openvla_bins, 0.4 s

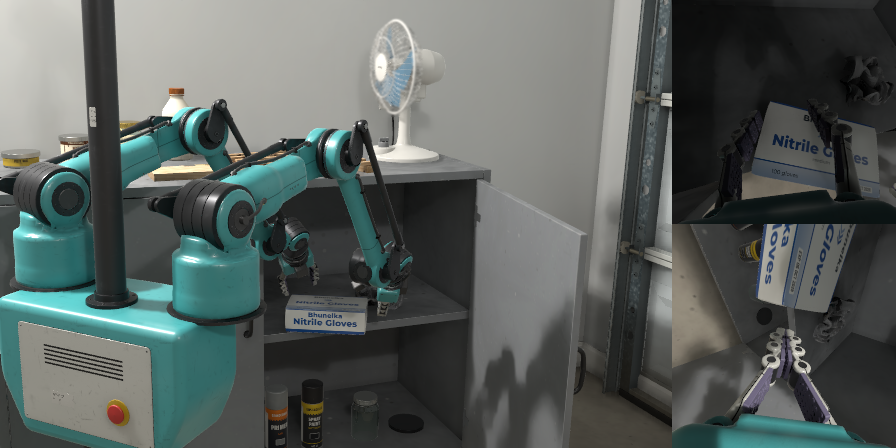R 122 225 2113, -7 56 82, 8 -82 57, 0. L -100 165 2192, 3 55 84, 92 -34 19, 69. Camera 777, 2 -97 -23

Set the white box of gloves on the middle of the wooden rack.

128 128 128 128 128 128 1 117 126 133 125 117 114 151
